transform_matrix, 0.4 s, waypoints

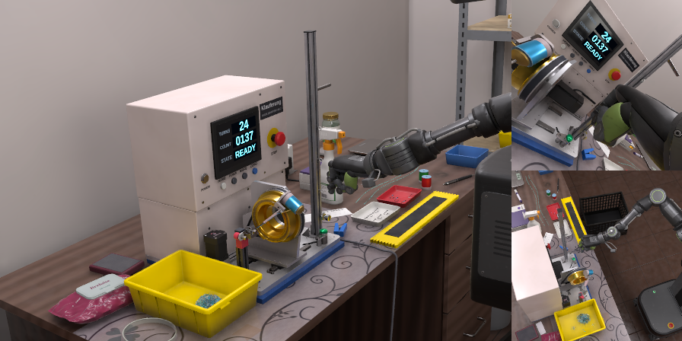R 600 -336 183, 45 -7 -89, 88 -14 45, 0, tips 23 46 76, 21 53 110, 6 50 71, -12 47 64, -27 44 58. Camera -223 962 763, 60 -73 -32, -79 -61 -6
matrix: 0.155 0.880 0.448 0.600 0.988 -0.138 -0.072 -0.336 -0.001 0.454 -0.891 0.183; gripper: 0.000; thumb: 0.023 0.046 0.076; index: 0.021 0.053 0.110; middle: 0.006 0.050 0.071; ring: -0.012 0.047 0.064; little: -0.027 0.044 0.058

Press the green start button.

matrix: 0.164 0.872 0.462 0.624 0.986 -0.144 -0.079 -0.360 -0.002 0.468 -0.884 0.124; thumb: 0.023 0.047 0.077; index: 0.021 0.052 0.110
